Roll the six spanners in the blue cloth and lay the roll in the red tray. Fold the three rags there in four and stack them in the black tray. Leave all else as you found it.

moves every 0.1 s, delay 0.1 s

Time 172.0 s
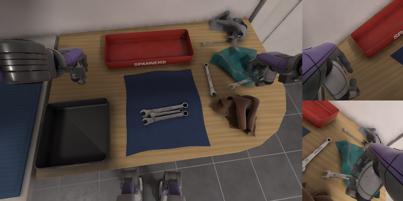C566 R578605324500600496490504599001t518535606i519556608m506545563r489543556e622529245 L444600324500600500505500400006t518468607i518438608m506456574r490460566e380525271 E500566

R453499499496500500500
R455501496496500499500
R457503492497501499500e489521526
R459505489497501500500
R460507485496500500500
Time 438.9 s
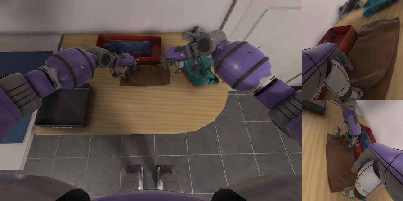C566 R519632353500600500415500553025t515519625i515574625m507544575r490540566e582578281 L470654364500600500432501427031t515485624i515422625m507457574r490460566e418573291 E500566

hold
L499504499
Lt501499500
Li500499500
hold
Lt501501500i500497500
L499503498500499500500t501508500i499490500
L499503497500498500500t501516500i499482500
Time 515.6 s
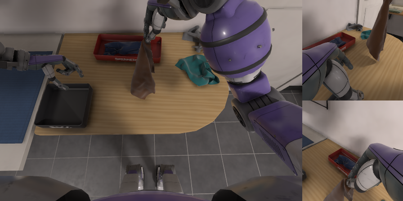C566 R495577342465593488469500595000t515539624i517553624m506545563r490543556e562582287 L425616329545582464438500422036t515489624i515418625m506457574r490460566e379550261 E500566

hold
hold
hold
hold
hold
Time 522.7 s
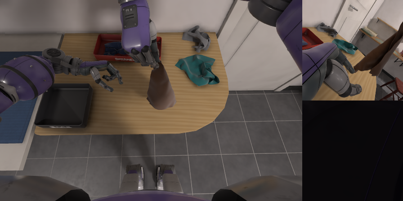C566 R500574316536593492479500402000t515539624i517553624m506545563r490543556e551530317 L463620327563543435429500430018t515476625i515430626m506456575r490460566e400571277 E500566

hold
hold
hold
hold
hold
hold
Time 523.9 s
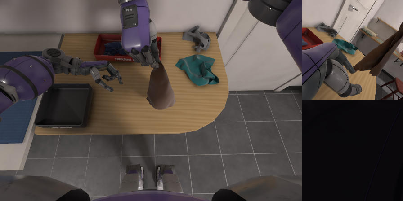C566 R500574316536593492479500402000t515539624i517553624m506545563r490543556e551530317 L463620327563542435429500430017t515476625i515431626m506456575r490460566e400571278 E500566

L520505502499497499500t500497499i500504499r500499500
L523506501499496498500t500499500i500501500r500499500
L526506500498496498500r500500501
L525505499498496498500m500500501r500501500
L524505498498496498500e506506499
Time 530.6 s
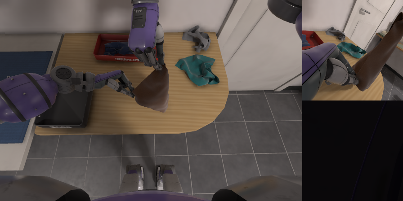C566 R503577317534593485460500408000t515539624i517553624m506545563r490543556e558528316 L480620318572553456448500415000t514458626i517448626m506455562r490457556e390568264 E500566

hold
hold
hold
hold
hold
hold
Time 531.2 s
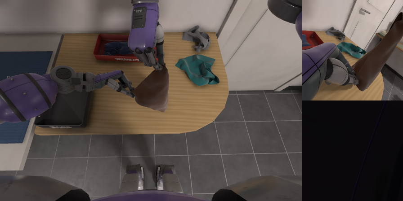C566 R503577317534593485460500408000t515539624i517553624m506545563r490543556e558528316 L480620318572553456448500415000t514458626i517448626m506455562r490457556e390568264 E500566

hold
hold
hold
hold
hold
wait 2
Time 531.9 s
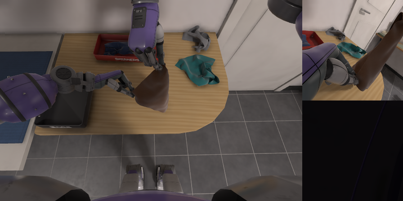C566 R503577317534593485460500408000t515539624i517553624m506545563r490543556e558528316 L480620318572553456448500415000t514458626i517448626m506455562r490457556e390568264 E500566

hold
hold
hold
hold
hold
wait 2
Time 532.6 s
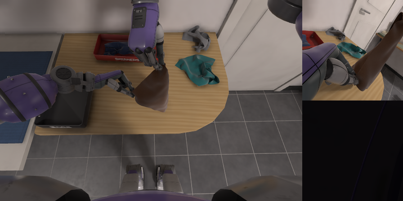C566 R503577317534593485460500408000t515539624i517553624m506545563r490543556e558528316 L480620318572553456448500415000t514458626i517448626m506455562r490457556e390568264 E500566

hold
R501501500501503501500 L497497500501500501500
R502502499502507502500 L494493499502500503500
R505503498502511503500 L490489498503500505500
R506503498502513504500 L488486496503500506500
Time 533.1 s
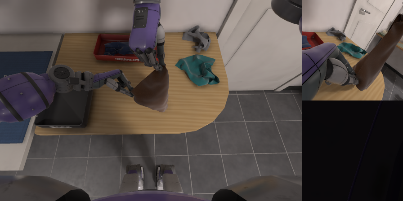C566 R504578316531594484452501412000t515539624i517553624m506545563r490543556e562529315 L477617317570557457448500415000t514458626i516448626m506455562r490457556e387565264 E500566

R506504498503514504500 L487485496504500506500
R506504497503514504500e526500492 L488485496504501506500
R506505496503515504500e528500491 L489484496504501507500
R505504496503515504500e527502489 L490484496504501507500
R505505495503514504500e526503488 L491484495503501506500
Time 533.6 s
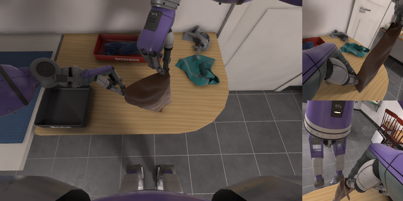C566 R506580315520597483431501428000t515539624i517553624m506545563r490543556e576530311 L471610315562568461447500415000t514458626i516448626m506455562r490457556e380554262 E500566

R505505495503514504500 L492483495503501505500
R505507494503514503500 L492484494503502505500
R504506494504514503500 L493483494504502505500
R504507494504514503500 L494484494504502505500
R504507494504515504500 L495485494503502505500
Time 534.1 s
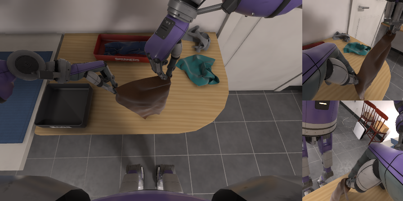C566 R508583312511598485416501445000t515539624i517553624m506545563r490543556e589532304 L467602313555575464445501416000t514458626i516448626m506455562r490457556e376545259 E500566

R503506494505515503500 L495485494502501505500
R502505494505514502500 L496486494502501504500
R502506494505513502500 L497488495503502504500
R502506494506514502500e516496486 L497488495503502504500
R502505495506514502500 L497488495502501503500
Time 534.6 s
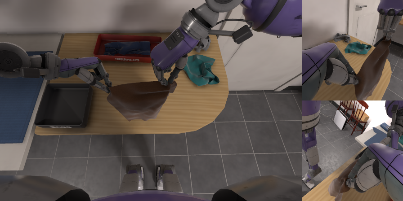C566 R509587309503600493405501469000t515539624i517553624m506545563r490543556e598532296 L464595310548582467443500418000t514458626i516448626m506455562r490457556e374539257 E500566

R501505495505514502500 L498489495502501503500
R501505496504511501500 L499491496501501503500
R500503497503508501500 L500493497501501502500
hold
hold
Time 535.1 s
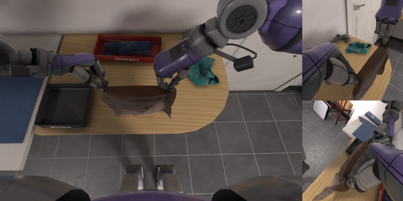C566 R509589307500600500401500489000t515539624i517553624m506545563r490543556e603531292 L463590308543585469442500419000t514458626i516448626m506455562r490457556e373536255 E500566

hold
hold
hold
hold
hold
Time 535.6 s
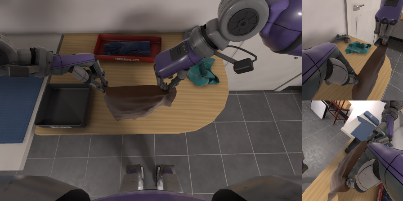C566 R509589307500600500401500489000t515539624i517553624m506545563r490543556e603531292 L463590308543585469442500419000t514458626i516448626m506455562r490457556e373536255 E500566

hold
hold
hold
hold
hold
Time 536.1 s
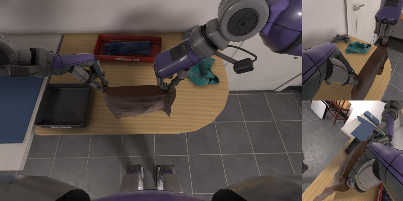C566 R509589307500600500401500489000t515539624i517553624m506545563r490543556e603531292 L463590308543585469442500419000t514458626i516448626m506455562r490457556e373536255 E500566

hold
hold
hold
hold
hold
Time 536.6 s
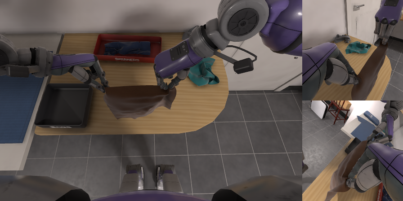C566 R509589307500600500401500489000t515539624i517553624m506545563r490543556e603531292 L463590308543585469442500419000t514458626i516448626m506455562r490457556e373536255 E500566

hold
hold
hold
hold
hold
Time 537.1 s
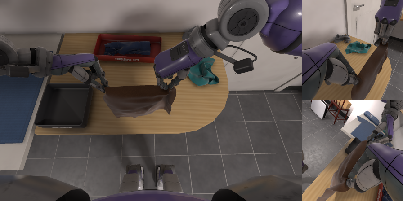C566 R509589307500600500401500489000t515539624i517553624m506545563r490543556e603531292 L463590308543585469442500419000t514458626i516448626m506455562r490457556e373536255 E500566

hold
hold
hold
hold
hold
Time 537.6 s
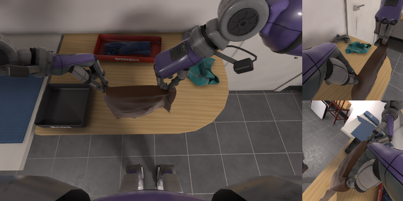C566 R509589307500600500401500489000t515539624i517553624m506545563r490543556e603531292 L463590308543585469442500419000t514458626i516448626m506455562r490457556e373536255 E500566

hold
hold
hold
hold
hold
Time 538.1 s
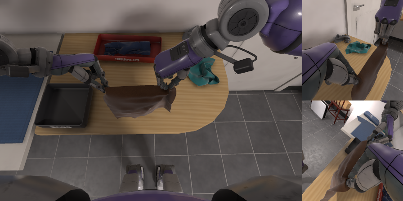C566 R509589307500600500401500489000t515539624i517553624m506545563r490543556e603531292 L463590308543585469442500419000t514458626i516448626m506455562r490457556e373536255 E500566

hold
hold
hold
hold
hold
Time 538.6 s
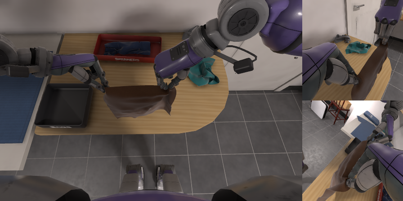C566 R509589307500600500401500489000t515539624i517553624m506545563r490543556e603531292 L463590308543585469442500419000t514458626i516448626m506455562r490457556e373536255 E500566

hold
hold
R501505500501501500500 L499505500501499501500
R501511500502502500500 L499510500501498501500
R501517501504502500500 L498515501501496502500
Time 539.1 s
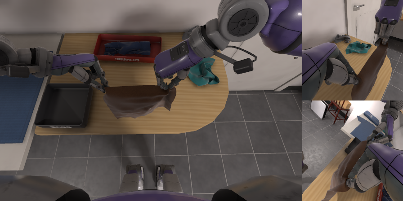C566 R509590308500600501401500490000t515539624i517553624m506545563r490543556e603532291 L463592308543585470443500418000t514458626i516448626m506455562r490457556e373536255 E500566

R501520503505502500500 L498518503502494503500
R501522505504502501500 L499520506502494503500
R501520509503502501500 L500519509501495503500
R501519512503501500500 L500518513500495503500
R500518515504501500500 L500518515500495503500
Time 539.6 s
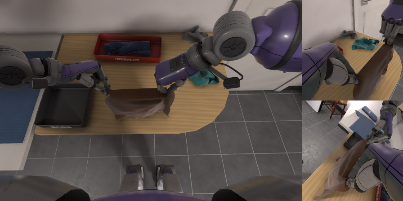C566 R510602311500600508400500493000t515539624i517553624m506545563r490543556e603538290 L463602312541588476451499413000t514458626i516448626m506455562r490457556e375541257 E500566

R499517518504501500500e495504505 L500517517500495503500
R500517519503500500500 L500516519500495503500
R500516518503500500500 L500516519500495503500e507512512
R500517517503501501500 L500516518501495503500
R500517516503501501500 L500516517501495503500
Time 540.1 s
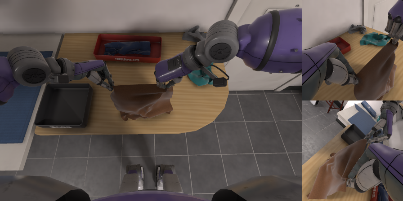C566 R510611321499599514400500495000t515539623i517553624m506545563r490543556e600541293 L463611321539590479459497409000t514458626i516448626m506455562r490457556e378548262 E500566

R500517517503501500500 L501517516500496503500
R500516516 L501517516500496504500
R500517516502501500500 L500517516500496504500
R500517516503501500500 L500516516500496503500
R500517517503501500500 L500516517499496503500
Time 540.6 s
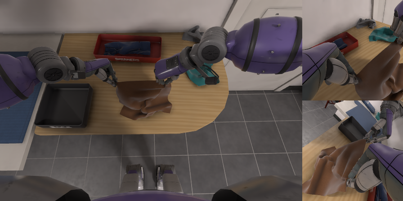C566 R510620330500598518400500496000t515539624i517553624m506545563r490543556e596545295 L463620330535592482466494406000t514458626i516448626m506455562r490457556e383556268 E500566

R500516517502501500500 L500516517499497504500
R500517517502501500500 L500516517500497504500
R500516516502501500500 L500516516500496503500
R500516516502501500500 L500516516500496503500
R500517516502501500500 L501516516500496503500
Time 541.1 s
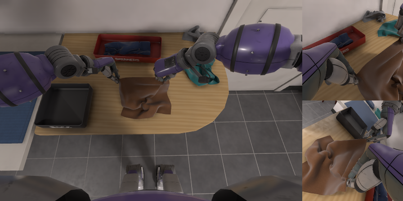C566 R510628338500598521400501497000t515539624i517553624m506545563r490543556e591550297 L463628338531593482472491404000t514458626i516448626m506455562r490457556e390562273 E500566

R500517516502501500500 L501516517500497504500
R500517516502501500500 L500516517500497504500
R500518516502501500500e488508505 L500517517499497504500
R500517517 L500517516499496503500
R500516517502500500500 L501516516500496503500
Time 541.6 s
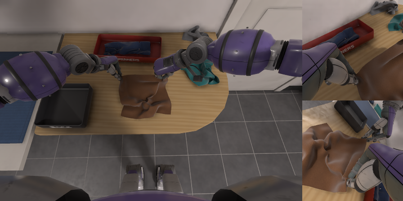C566 R510638347500597523400501499000t515539623i517553624m506545563r490543556e584555299 L463638348526595482479488403000t514458626i516448626m506455562r490457556e397567279 E500566

R500516516502500500500 L500515517500497504500
R500517516502501500500 L500516517499497504500
R501517517 L500516517500497504500e517504513
R500516517 L501516516501497504500
R500516517501500499500 L500515517501497504500
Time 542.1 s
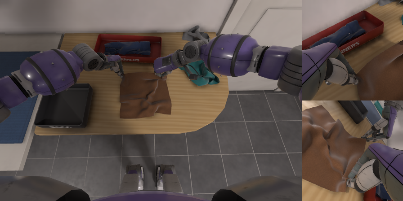C566 R510646356500597525400500500000t515539623i517553624m506545563r490543556e576562299 L463646356521596483485486402000t514458626i516448626m506455562r490457556e406571285 E500566

R500516516 L500515516501497504500
R501512515 L500512514501498504500
R501509511 L500509510500498503500
R500505505 L500505506
R500502501
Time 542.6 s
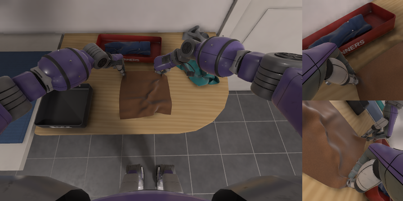C566 R510652363501597526400501500000t515539623i517553624m506545563r490543556e567567300 L463652363516597484490486402000t514458626i516448626m506455562r490457556e414573289 E500566

hold
hold
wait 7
R500501500
R500504500
R499505500
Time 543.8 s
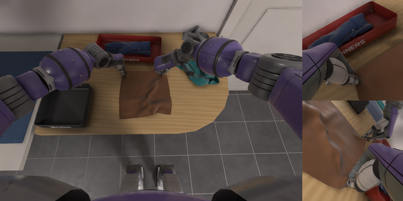C566 R510653363501597526400501500000t515539623i517553624m506545563r490543556e567568300 L463652363516597484490486402000t514458626i516448626m506455562r490457556e414573289 E500566

R499503501
R500502501
hold
R500501500
hold
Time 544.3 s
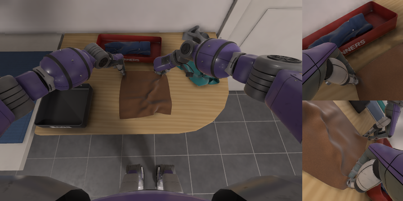C566 R510654363501597526400501500000t515539623i517553624m506545563r490543556e565568300 L463652363516597484490486402000t514458626i516448626m506455562r490457556e414573289 E500566

R500501500
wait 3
R501501500t502513495i502489495r500500501
R503501500t501500499i500501499m500500503r500499504
R504501500t500485501i498516501m500497506r500500506
R504500500t500478501i498522501m500499509r500498508
R503500500t500481501i499521501m500500507r500498507
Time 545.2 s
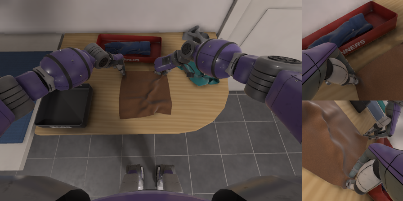C566 R511654363501597526400501500019t515523624i515571625m506543571r490541564e566568299 L463652363516597484490486402000t514458626i516448626m506455562r490457556e414573289 E500566

R503500500t500489500i500515500
R504500500t500496500i500509500m500500502
R504500500t500499500
R503500500i500499500m500500501
R503501500t500507500i500496500r500500499
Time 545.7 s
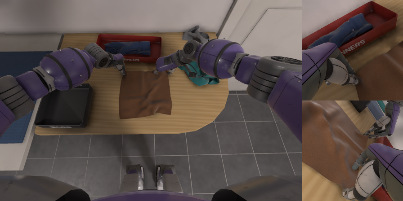C566 R513654363501597526400501500030t515517624i515582625m506543574r490540566e567568299 L463652363516597484490486402000t514458626i516448626m506455562r490457556e414573289 E500566

R504501500t501514498i501488499m500500498r500500497
R504502500t501519497i501483498m500500497
R504502501t501513497m500500497r500500497
R504502501t500506499i500494499m500500497r500500497 L500500500
R504501500t500500501i500499500m500500497
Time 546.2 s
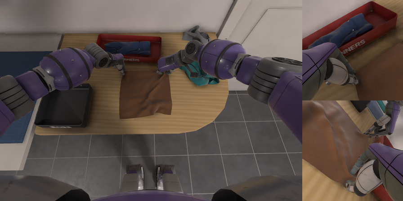C566 R515655363501597526400501500004t516536621i516566624m506543570r490540562e568569299 L463652363516597484490486402000t514458626i516448626m506455562r490457556e414573289 E500566

R505501500t499483503i499510502m500499503r500500504
R504501501t499482502i499513502m500500505
Rt499484502i499514502
Rt500490501i500511501
R500502500t500497500i500509500
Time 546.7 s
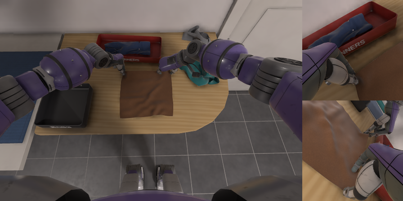C566 R516654363501597526400501500028t515516625i515576626m506543574r490540566e568569298 L463652363516597484490486402000t514458626i516448626m506455562r490457556e414573289 E500566

Rt500501499
hold
Rt500501500i501503500
Ri501501501
hold
Ri501500500
Ri501500500
Ri501499500
Ri501498500
hold
Ri501497500
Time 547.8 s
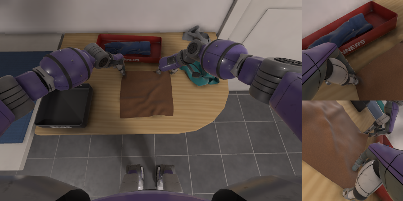C566 R516654363500597526400501500029t515517624i515579625m506543574r490540566e568569298 L463652363516597484490486402000t514458626i516448626m506455562r490457556e414573289 E500566

hold
Ri501497500
Ri501496500
hold
Ri501496500
Ri501496500
Ri501495500
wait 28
R502497500 Lt502481493i503519492m500500501
R502492500499502499500 Lt501495497i501506497m500501504r500501503
R500486500498507500500i500499500 Lt500514499i498484501m500500507r500501505
R498485497496513500500i499502500 Lt500523499i497476500m500501509r500504507
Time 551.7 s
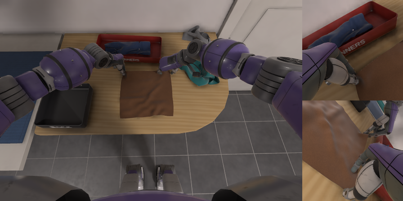C566 R516652363502597525400501502026t515517624i516573625m506543574r490540566e572567299 L463652363516597484490486402000t515459625i517447626m506456565r490458558e414573289 E500566

R499486495494516501500i499503500 L500499500t501524499i498476499m500501508r500502507
R499488494494517502500 L500497501t500513500i499489499m500501504r500500505
R499490493495517502500 L499494502t500504500
R499491492495517502500e511482505 L499492501i500501500
R500493491495517502500 L499491500501500500500
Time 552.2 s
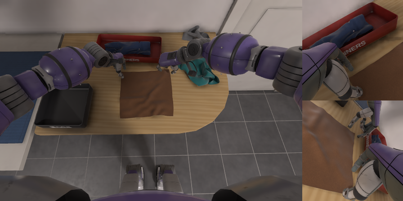C566 R516646360506599515405501531027t515517624i515576625m506543574r490540566e579558300 L463650364516597484490486402027t515482625i515424625m506457574r490460566e413572289 E500566

R499493490495516502500 L499491500
R499494489495517503500 L499491497501499500500
R499496490495517503500 L500489495502499500500
R500498489495517503500 L501489492502499500500
R500498490496517503500 L501489491502499500500
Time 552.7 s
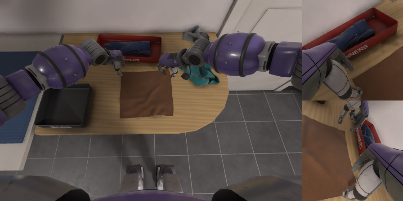C566 R516643354504600505418501558027t515517624i515576625m506543574r490540566e584558298 L462645362516598487491489401027t515482625i515424625m506457574r490460566e409571287 E500566

R500500489496517503500 L501491489
R500501489497517504500 L502493488501499500500
R501501488497517504500 L502496488502498499500
R502500488497517504500 L502498488502498499500
R501500488497517504500 L503500486502498500500
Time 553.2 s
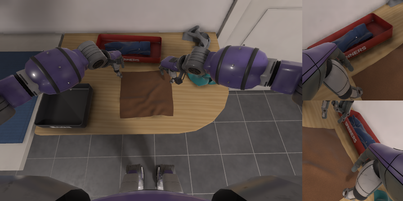C566 R516642347497600498443500582027t515517624i515576625m506543574r490540566e588565289 L463641356517598491494492400027t515482625i515424625m506457574r490460566e404572282 E500566

R501501489497516504500 L505500485503497500500
R501501489497517504500 L506501483503497500500e495505489
R501501489498517504500e502511487 L506501482503497500500e495504489
R500503490499517504500e500511487 L506502482503497500500
R500505490499517503500 L505502483502497500500
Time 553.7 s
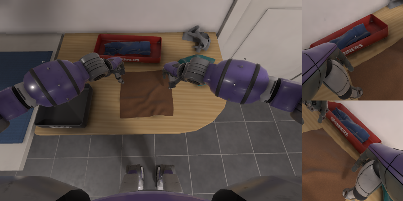C566 R516642342490599496467501595027t515517624i515576625m506543574r490540566e590572281 L466641348517598497499497400027t515482625i515424625m506457574r490460566e402574276 E500566

R500508490499517503500 L503502484502498500500
R500509491499516503500 L502502486502498500500
R500509493500513503500 L500504487501499500500
R500507494500510502500 L500506488
L500508489
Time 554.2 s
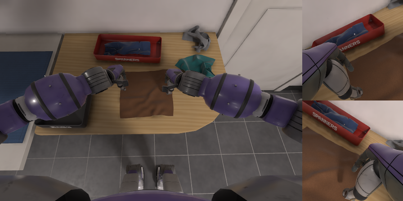C566 R516646338483598498495501600027t515517624i515576625m506543574r490540566e587579275 L467643341517599501502501400027t515482625i515424625m506457574r490460566e401577270 E500566

R499501499500502500500 L500509490
L499508492
L499506494
hold
L500502499
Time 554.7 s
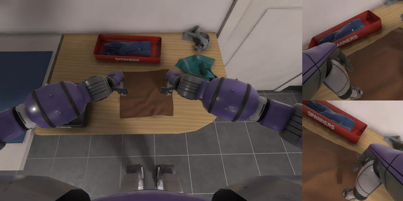C566 R516647337482598499498501600027t515517624i515576625m506543574r490540566e587579274 L466646337517599501502500400027t515482625i515424625m506457574r490460566e400578268 E500566

hold
hold
R500506501500499500500 L501506499
R500513503 L501513499500499500500
R500516503500499500500 L501516499
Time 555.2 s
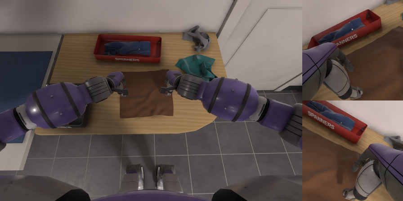C566 R516649338483598499497501600027t515517624i515576625m506543574r490540566e586580274 L467649336517598501502500400027t515482625i515424625m506457574r490460566e402579267 E500566

R500514503500499500500 L500514499500498500500
R500508502500499500500 L500509499
hold
hold
hold
